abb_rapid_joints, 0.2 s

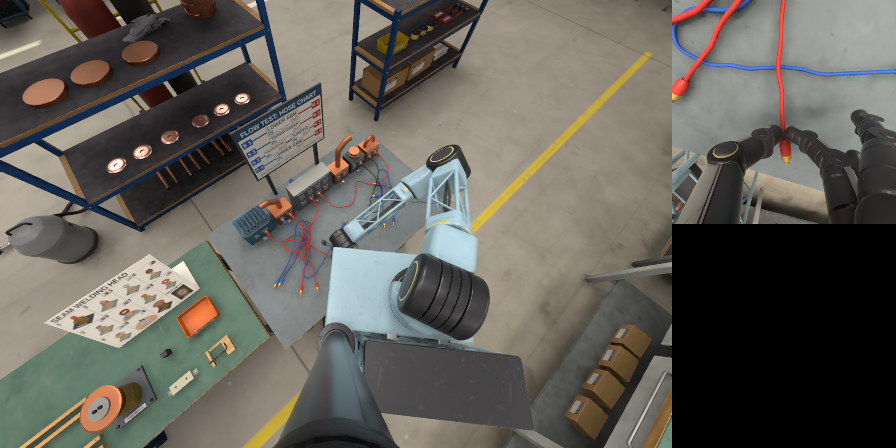R joints 20 105 41 134 -137 70 154, 268 207 66, -1 -1 -100, 91 -42 0, 0, tips 0 -13 176, 30 96 176, 0 11 179, -30 101 173. Torso joints 904. Base. Head 5 68. Camera -3 209 1180, 38 4 -92, 10 -100 0
MoveAbsJ [19.9,105.0,41.2,133.7,-136.7,69.7,154.1], vmax, fine, tool0;
g_MoveTo 0.5;
Set_thumb [0.0,-13.2,176.2];
Set_index [30.3,95.9,176.0];
Set_middle [0.0,10.6,178.9];
Set_ring [-30.3,101.3,173.4];
Set_torso [903.6];
Set_base [0.0,0.0,0.0];
Set_head [5.5,67.5];

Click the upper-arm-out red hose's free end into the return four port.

g_MoveTo 0.0;
Set_thumb [0.0,-1.0,171.1];
Set_index [30.3,94.1,176.9];
Set_middle [0.0,-8.7,169.7];
Set_ring [-30.3,95.7,175.6];
Set_base [0.1,0.0,0.0];
Set_head [5.3,67.5];
